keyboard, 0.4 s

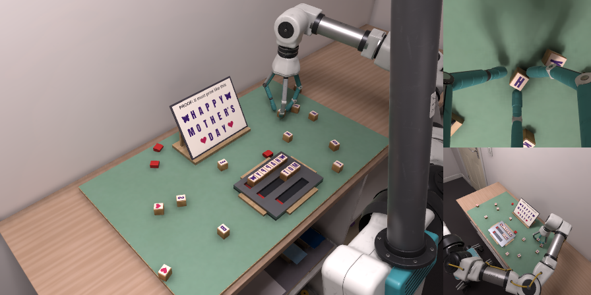R 193 745 1030, 0 100 0, 82 0 -57, 32, tips 0 -23 199, 19 11 199, -19 11 200. Base. Camera 780, 0 66 75, 100 0 0

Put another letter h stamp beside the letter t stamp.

> x6 thumb 0 4 0 index -5 -2 0 middle 3 -2 0
